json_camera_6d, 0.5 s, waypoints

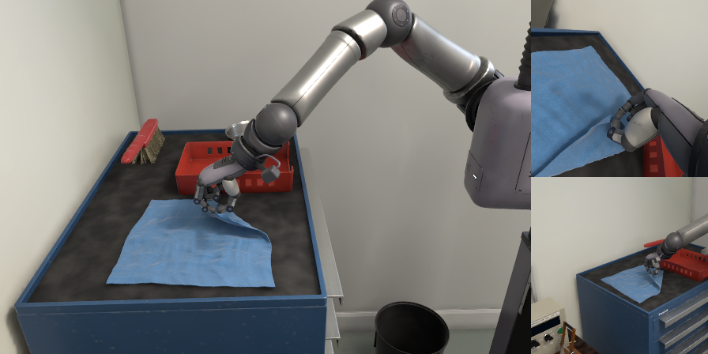R -92 65 829, -7 89 45, -100 -8 0, 0, tips 14 30 91, 16 42 92, 6 38 54, -9 36 48. Camera 1438, -2 -88 -47
{"arm": {"position": [-0.092, 0.065, 0.829], "rotation": [-0.039, 0.453, -0.891, -0.997, -0.083, 0.001], "gripper": 0.000, "thumb": [0.014, 0.030, 0.091], "index": [0.016, 0.042, 0.092], "middle": [0.006, 0.038, 0.054], "ring": [-0.009, 0.036, 0.048]}}

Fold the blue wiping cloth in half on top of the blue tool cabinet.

{"arm": {"position": [-0.176, 0.059, 0.826], "rotation": [-0.039, 0.437, -0.899, -0.990, -0.137, -0.024], "gripper": 0.000, "thumb": [0.015, 0.035, 0.089], "index": [0.017, 0.037, 0.089], "middle": [0.006, 0.038, 0.054], "ring": [-0.009, 0.035, 0.049]}}
